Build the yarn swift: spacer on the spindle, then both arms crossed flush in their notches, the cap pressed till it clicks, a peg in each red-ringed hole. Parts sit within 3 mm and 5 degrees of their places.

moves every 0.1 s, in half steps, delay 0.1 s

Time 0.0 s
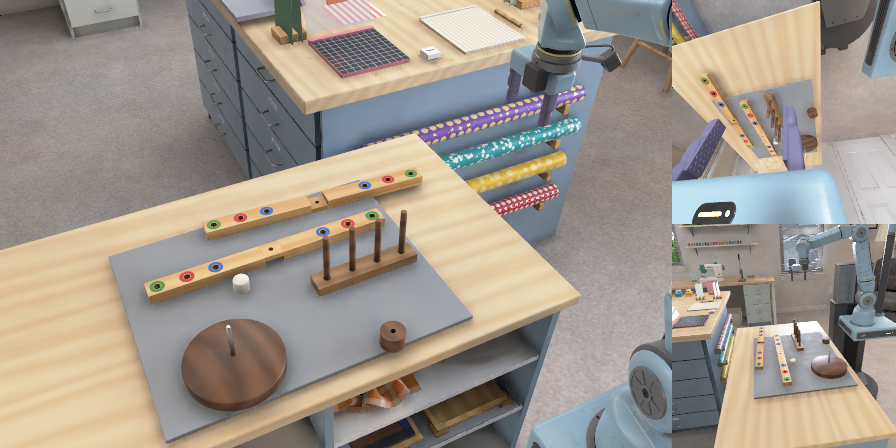C542 R582644466500600499542499409072e606577390

hold
B502500495
B507500482
B515500465
B521501450
B525502440
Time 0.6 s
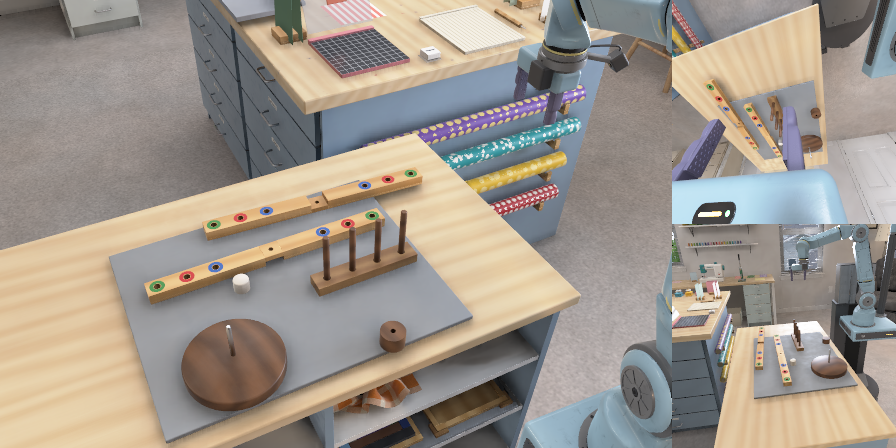C542 R585644467500600499535499406072e604577389

B527502435
B527504435
B525505441
B520505452
B512504468
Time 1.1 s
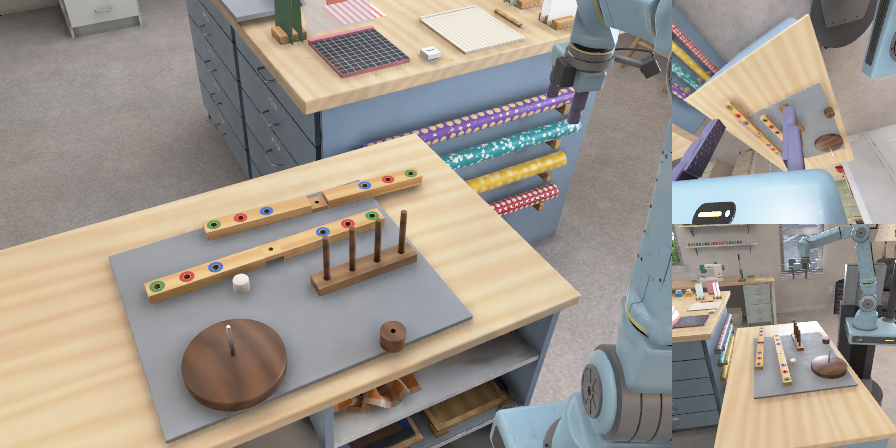C542 R595644467500600499511499401072e595577387

B505502484
hold
hold
hold
hold
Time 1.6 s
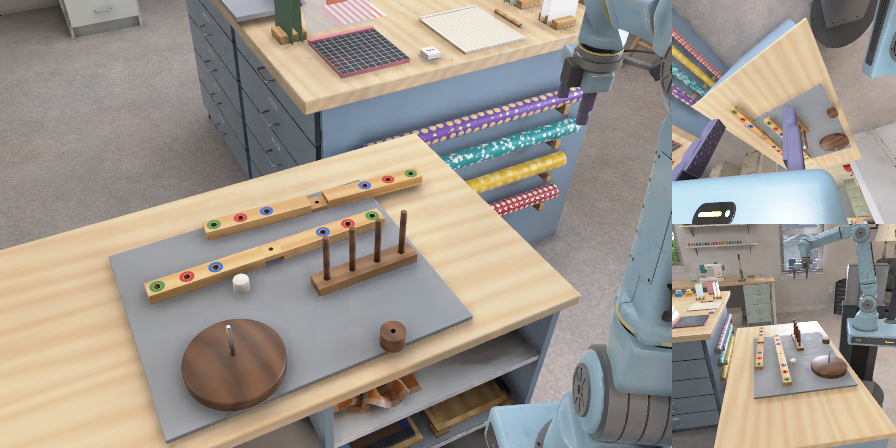C542 R597644467500600499508499400072e594577386

hold
R487500491
R469500478500500497500
R449500461502500494500
R433500449500500493500
R422498441500500493500
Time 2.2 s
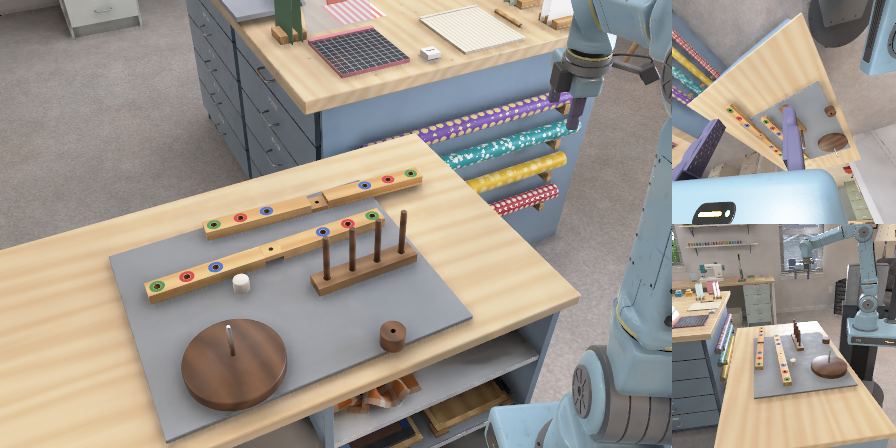C542 R591644462502600500508500400072e592576382

R415500439500498493500
R417500438500498493500
R417500438500500493500
R415500437501500491500
R415502437501500491497
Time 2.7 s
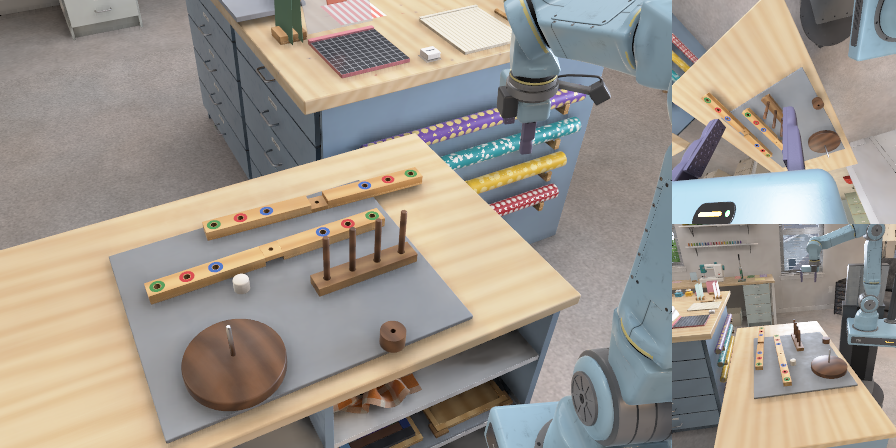C542 R567644444510599500509500400072e589575368

R415508439500500493500
R423518442500500493500
R438550453500500493500
R454580467500498493500
R463596476500498493500
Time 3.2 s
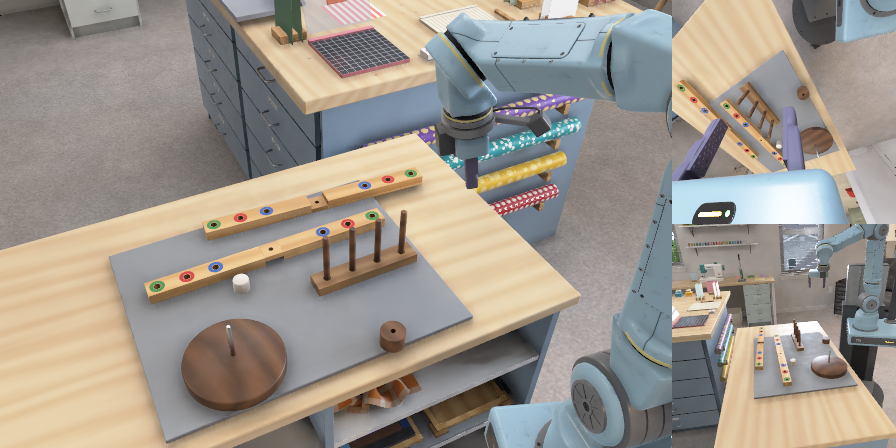C542 R548649430517599502509500400069e588575367

R464596474500500493500
R463596473500500493500
R461594475500500493500e463514569
R463592473502500494500e456520575
R463594473502500494500
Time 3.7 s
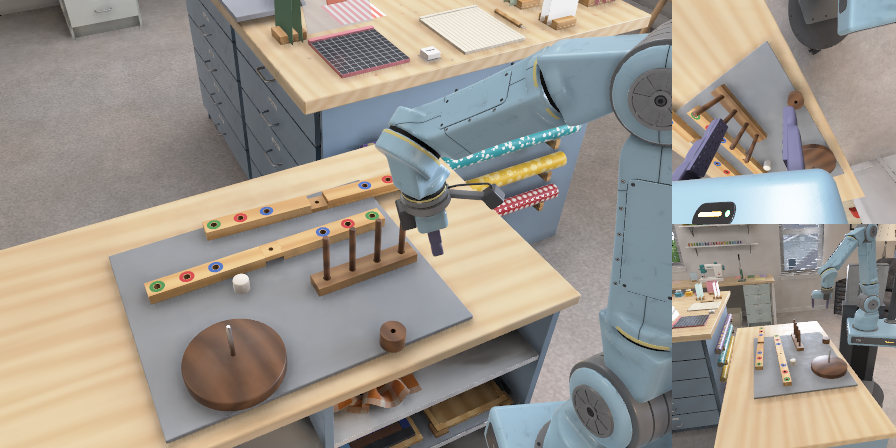C542 R537677422525597502510499400069e577579387

R463596473500500493500
R464592474500500493500
R469580475502500494500
R474566479501500496500
R480550486501500496500
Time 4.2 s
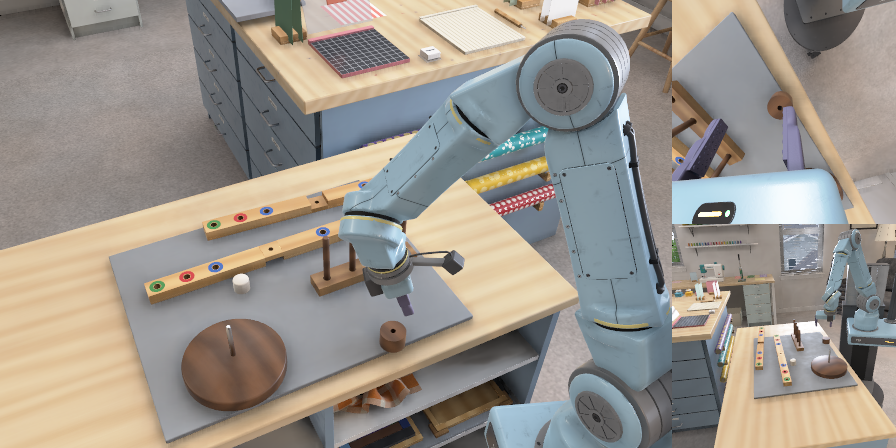C542 R529700415532595503510500401069e561587401

R486534492
R492520494
R498512496
R498504499
hold
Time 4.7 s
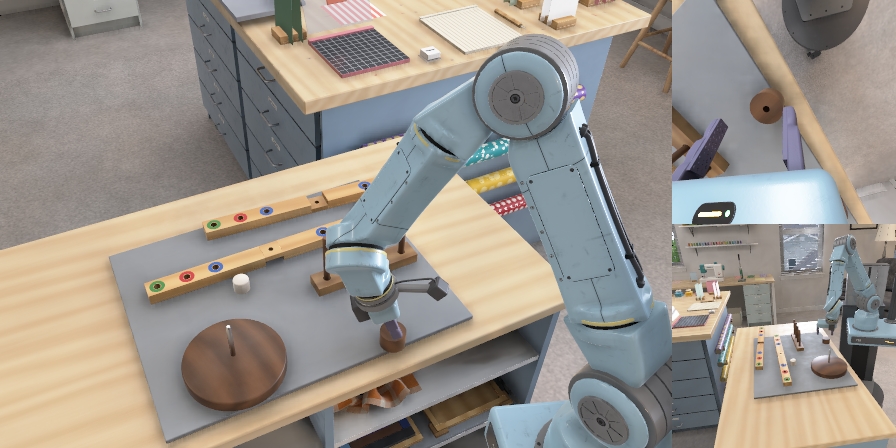C542 R525709413534594503510500401069e553592405

R500500500
hold
R500502500500500500495
R503512500
R504524501498498499492
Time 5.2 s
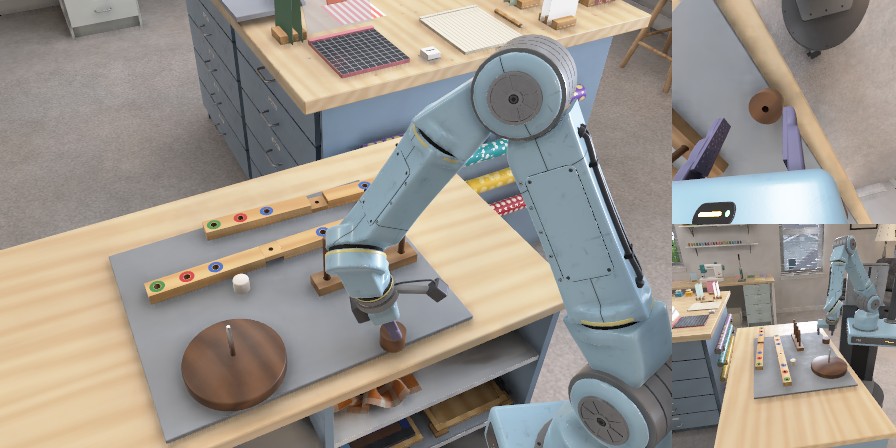C542 R525709413533594503510500401064e553592405

R503534502
R502538504498500499496
R502534504e482522522
R499524504e488518516
R500512503e493510507
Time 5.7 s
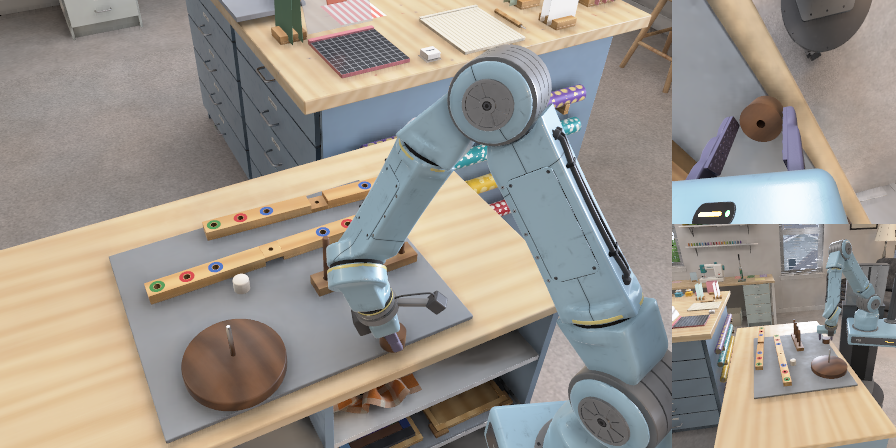C542 R526718414534594502511498401054e547598411

R500504500e497502500
hold
R500500500500500500460
R500500500500500500460
R500500500500500500460
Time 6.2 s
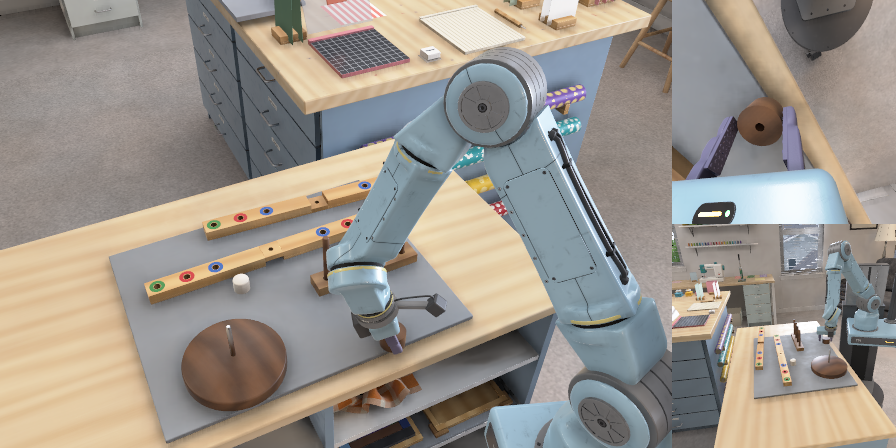C542 R526719414534594502511498401052e547598411

R500500500500500500460
R500500500500500500490
R500500500500500500490
R500500500500500500490
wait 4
R496484499
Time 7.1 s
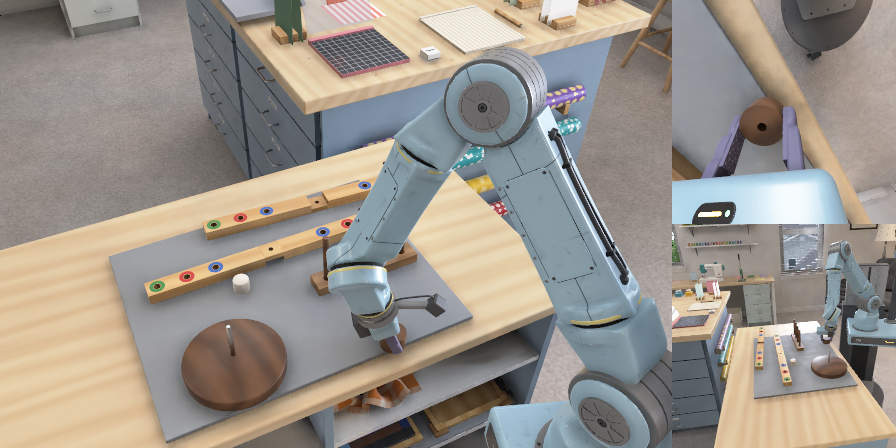C542 R526719414534594502511498401042e547598411

R488466499
R465452494502498501500
R438446487501496498500
R420442484
R416440484500496500500
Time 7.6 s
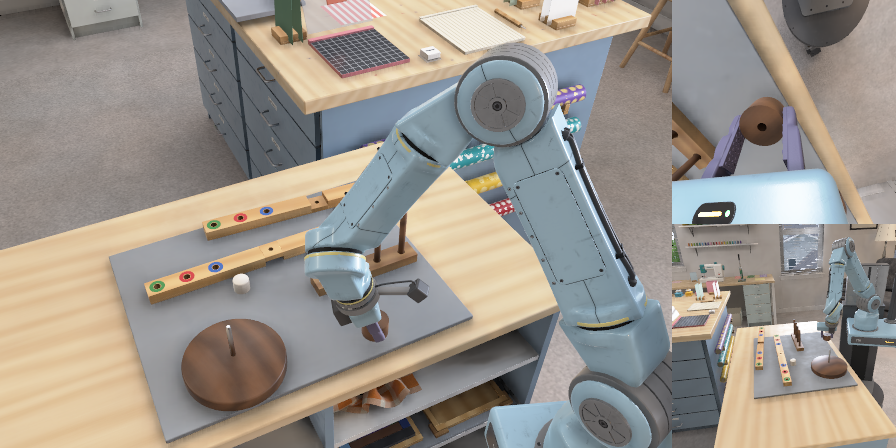C542 R516708412535594504513499401042e549595406

R416440484499496502500e484502488
R413440484500496500500e477508491
R408446484498496499500e465516490
R405454481500496500500e455524490
R404466483500496500500
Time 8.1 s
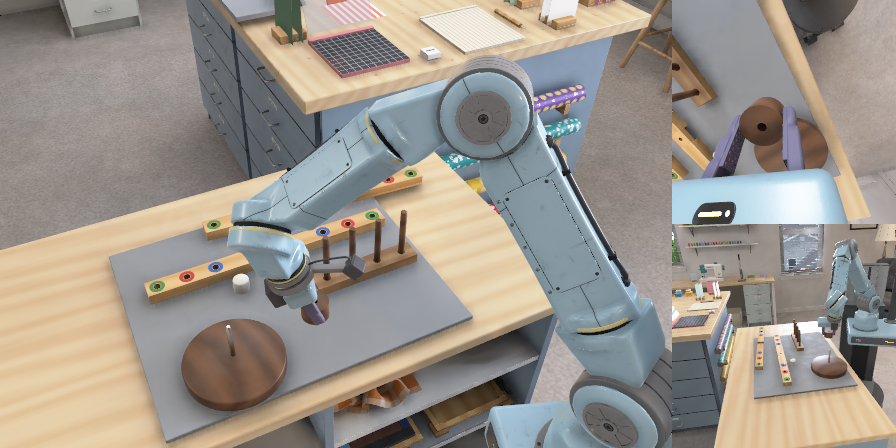C542 R492692408534594505517499401042e542596402

R407476485500496500500
R417486485500496500500
R431492487
R445498490499498502500
R456500493
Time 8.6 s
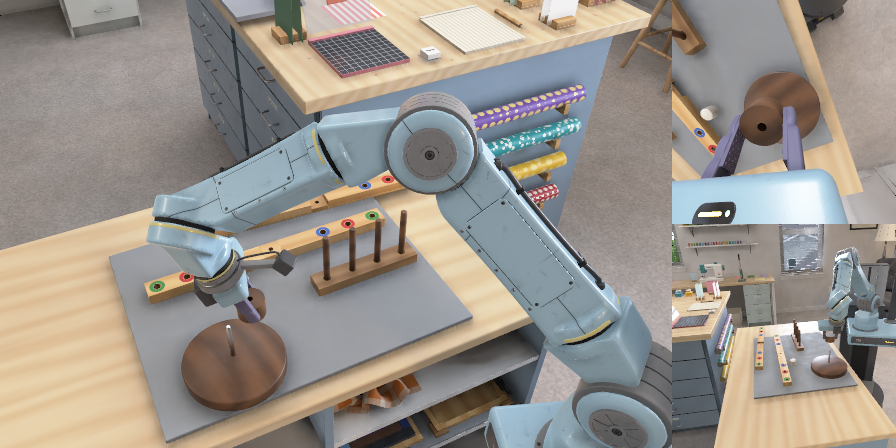C542 R469687404534594506520499402042e528606399

R467500494
R476500495
R484500498500498500500
R491500499
hold
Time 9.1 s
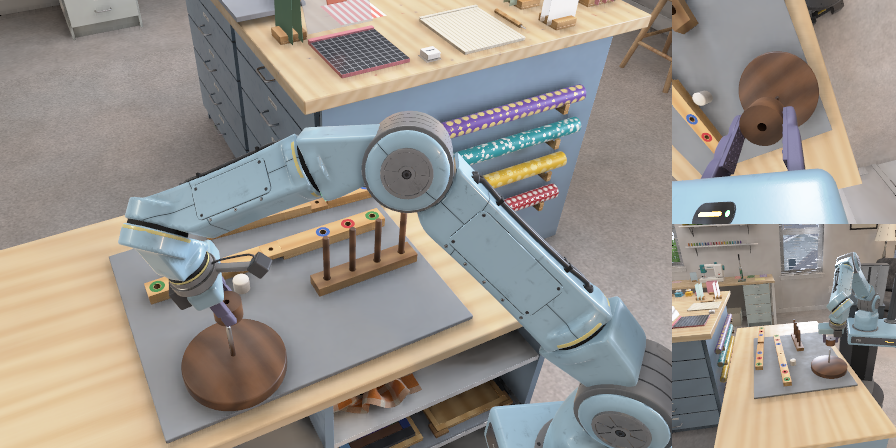C542 R462687402534594506521499402042e522611397

hold
hold
R497514500
R494530501502500501500
R496534502
R499528502
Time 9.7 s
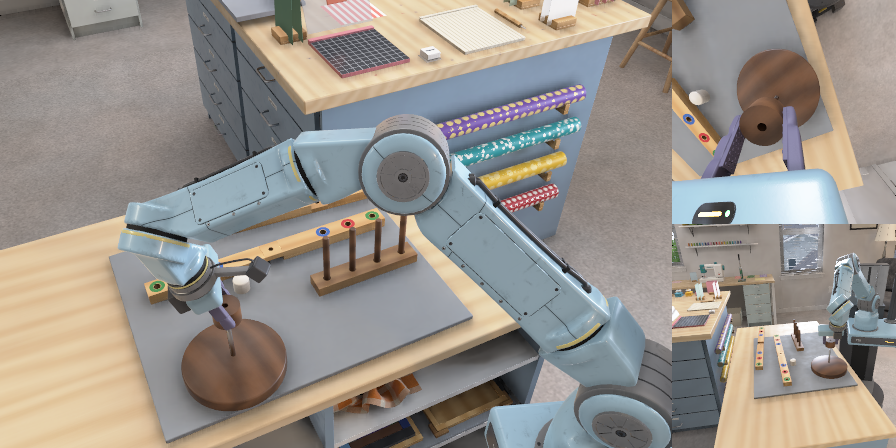C542 R461690403534594506521499402042e520613398

R500524500
R500526500
R500540500e491520513
R499554502
R499558502
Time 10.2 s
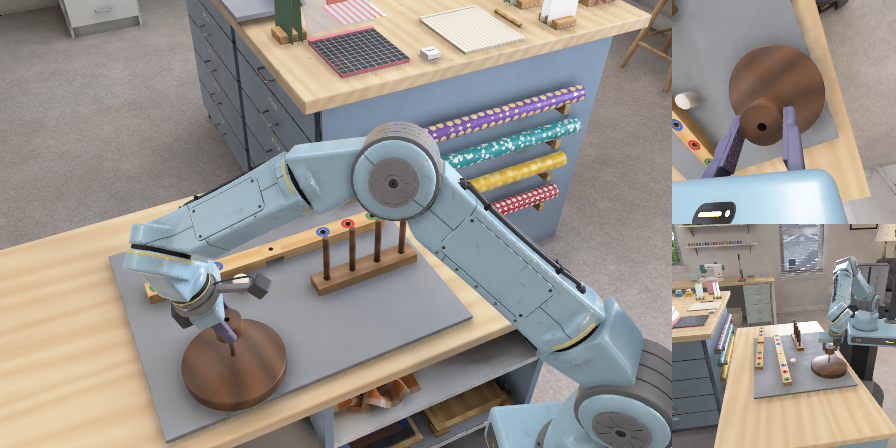C542 R461699403534594507521499402042e518616399

R500554500
R500542500
R500526500
R500510500
hold
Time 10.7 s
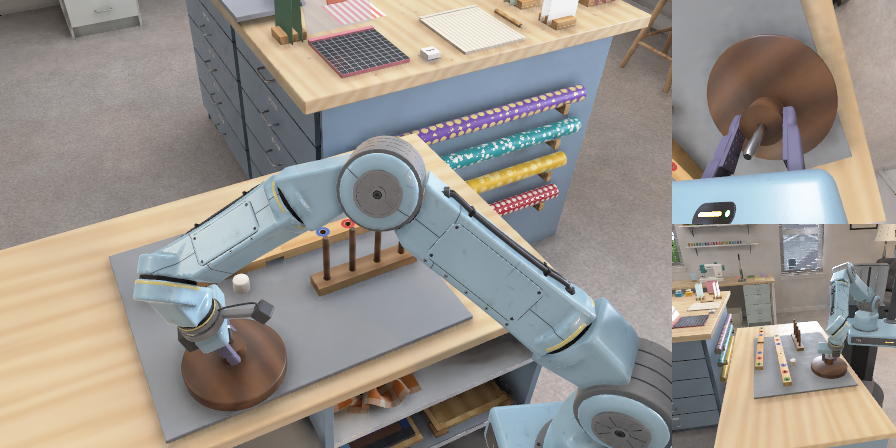C542 R461711403534594507521499402042e515622401

R500502500
hold
R500502500500500500513
hold
hold
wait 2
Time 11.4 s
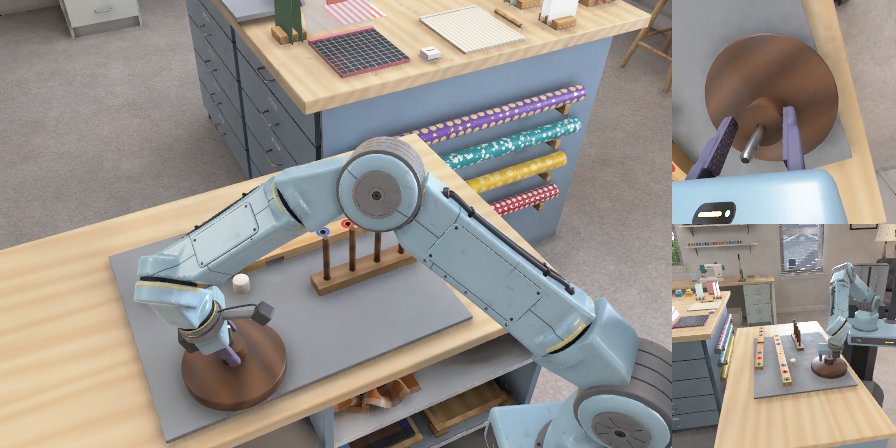C542 R461712403534594507521499402055e515622401

hold
R500484497500500500504
R501464496
R501436496499500502500
R502418501498498503500
R504408518498496506500e538454502
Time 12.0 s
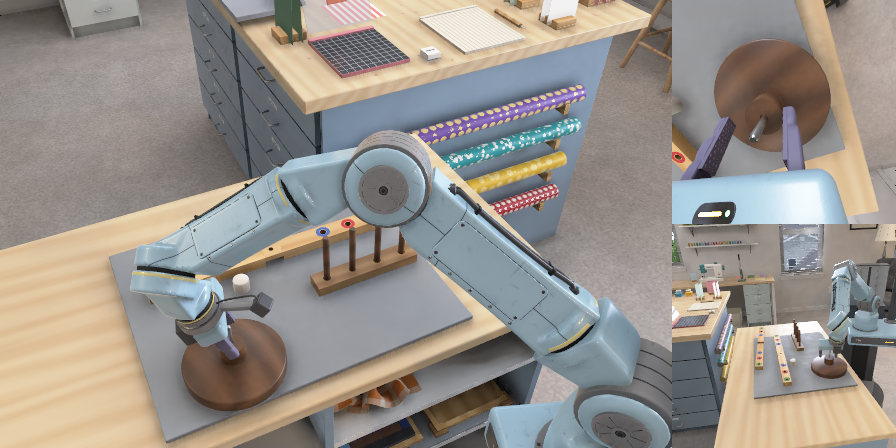C542 R461704402533594506521499402059e517618400

R509412536497496508500e542458513
R517440566497496508500e541472525
R523470588497496508500
R525490602497496508500
R524498604497496508500
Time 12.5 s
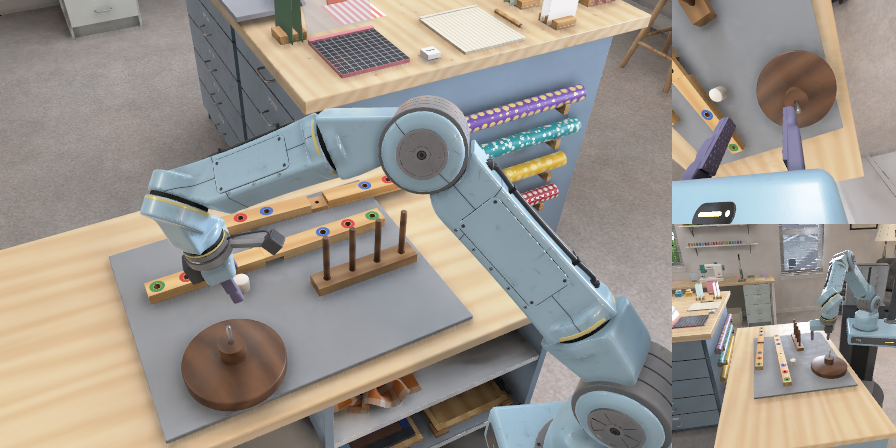C542 R465685418526597505525498403059e530609407

R524500604499496509500
R526502605499496509500
R525502602497496508500
R526502605497496508500e527518551
R526508605499496509500e526522553
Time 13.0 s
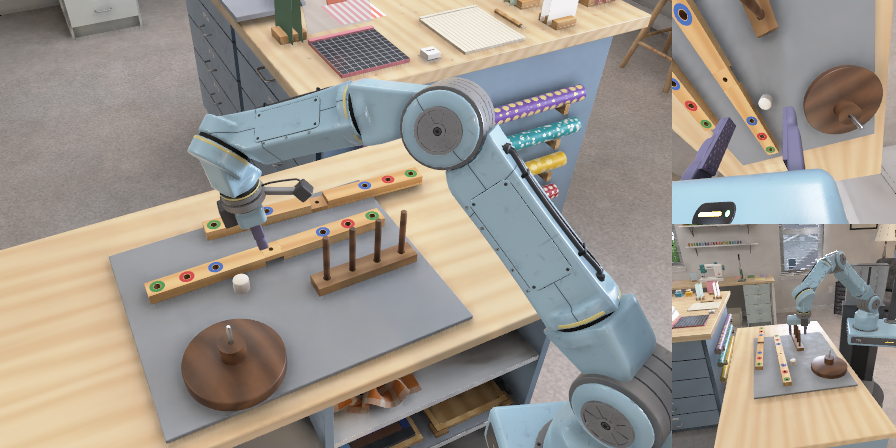C542 R472685446518598503529497404059e537611419

R527514603499496509500e523526551
R524524601499496509500e518534550
R522532597499496509500e515540550
R522542592499496509500e513546551
R522550590499496509500e511552550
